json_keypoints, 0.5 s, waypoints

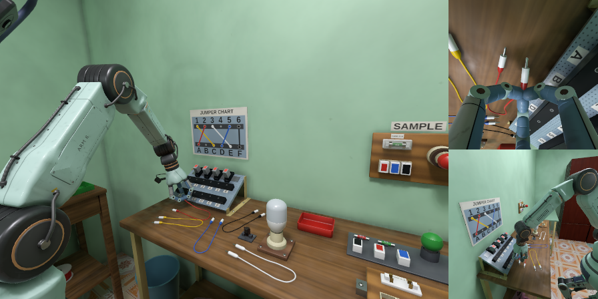R 494 128 43, 16 -19 -97, 97 -12 19, 0, tips 0 -8 134, 5 4 133, -6 3 134. Base. Camera -100 -491 418, 82 55 -19, 55 -84 -5
{"arm": {"points": [474.2, 150.4, 158.9, 484.0, 129.2, 40.8, 503.5, 126.8, 44.5], "thumb": [0.0, -7.6, 133.6], "index": [4.9, 4.3, 133.5], "middle": [-6.1, 3.1, 133.7]}, "base": [0.0, 0.0, 0.000]}

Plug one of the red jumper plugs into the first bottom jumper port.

{"arm": {"points": [462.3, 219.1, 188.2, 493.1, 160.5, 86.8, 519.1, 153.2, 103.9], "thumb": [0.0, 9.5, 119.6], "index": [-15.1, -9.2, 112.0], "middle": [15.9, -9.4, 112.2]}, "base": [-0.2, 0.0, 0.000]}
